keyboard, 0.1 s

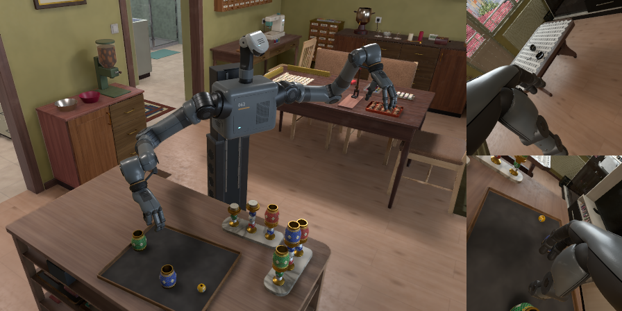R -276 877 1056, 0 100 0, 63 0 -77, 48, tips 17 14 124, 26 79 124, 6 79 124, -13 40 66. L 653 571 1534, 0 100 0, -49 0 87, 96, tips 17 13 122, 29 -106 123, 6 -107 125, -18 -107 121. Camera 1020, 1 49 87, 100 -2 0

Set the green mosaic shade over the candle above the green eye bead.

R> a17 f4 w3
